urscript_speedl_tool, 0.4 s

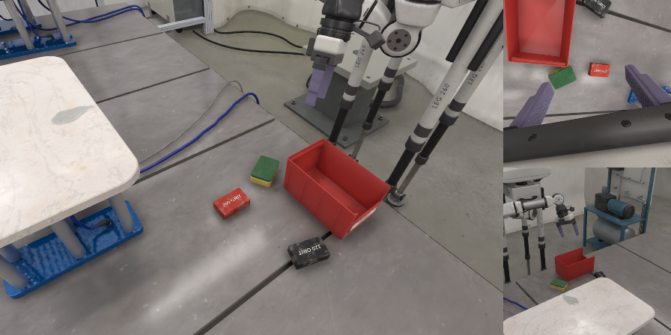R 166 356 567, -13 94 -32, -43 -35 -84, 98. Camera 688, 4 72 69, 100 -6 0

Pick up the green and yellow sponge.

speedl(in_tool([-0.097, -0.088, 0.118, -0.36, 0.13, 1.17]), a=5)
rq_move(39)
